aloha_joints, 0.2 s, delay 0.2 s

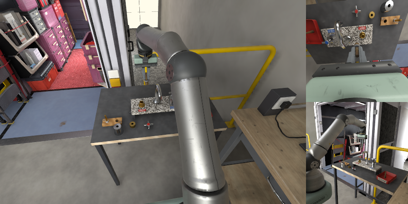R joints 0 41 14 60 -9 80 13, 673 78 285, 1 0 -100, 1 100 0, 10. Torso joints 540. Base. Head -8 44. Camera 14 138 735, 71 -11 -70, -15 -99 0
[0.001, 0.714, 0.239, 1.045, -0.160, 1.391, 0.221, 0.09, 0.540, 0.000, 0.000, 0.000, -0.147, 0.770]

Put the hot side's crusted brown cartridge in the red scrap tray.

[0.166, 0.613, 0.224, 1.182, -0.133, 1.356, 0.060, 0.00, 0.540, 0.000, 0.000, 0.000, -0.148, 0.770]
